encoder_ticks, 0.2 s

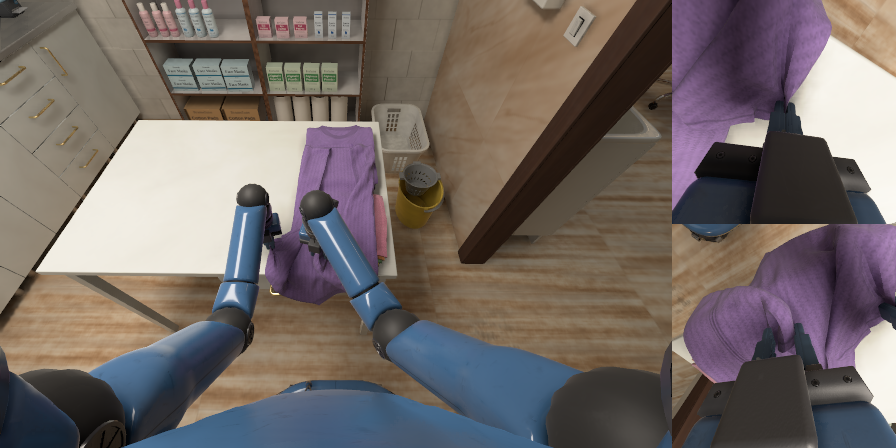R joints -31 25 83 0 -106 -134, 512 45 854, 3 1 -100, 25 97 2, 30. L joints -1 21 81 0 -102 -165, 565 208 815, 1 0 -100, -24 97 0, 4. Torso joints 667. Base. Head 0 55. Camera 102 0 1582, 57 0 -82, 0 -100 0
1692,2327,2994,2042,844,520,30,2037,2288,2973,2047,889,171,4,667,0,0,2048,2046,2674

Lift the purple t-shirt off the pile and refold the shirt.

1692,2328,2994,2043,842,520,30,2037,2288,2968,2047,893,171,4,667,0,0,2048,2046,2673
